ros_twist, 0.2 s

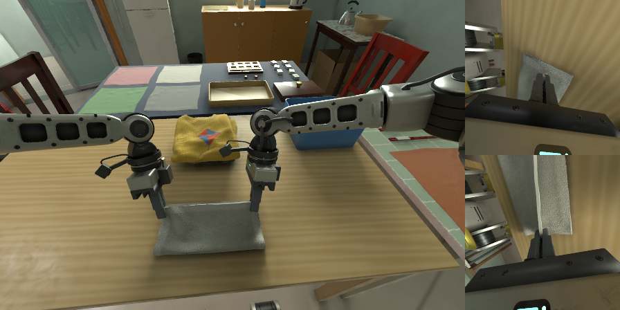R 348 -86 813, -44 15 -88, 89 -2 -45, 3. L 354 141 813, -45 -9 -89, 89 -2 -45, 3. Base. Head -6 46. Camera 120 -8 1234, 69 -7 -72, -10 -99 0

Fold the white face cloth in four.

right_twist: {linear: {x: 0.003, y: -0.003, z: -0.001}, angular: {x: 0.00, y: 0.00, z: 0.00}}
right_gripper: {position: 0.000}
left_twist: {linear: {x: 0.002, y: 0.000, z: -0.004}, angular: {x: 0.00, y: 0.00, z: 0.00}}
left_gripper: {position: 0.000}
cmd_vel: {linear: {x: 0.000, y: 0.000}, angular: {z: 0.00}}
head: {pan: 0.00, tilt: 0.00}
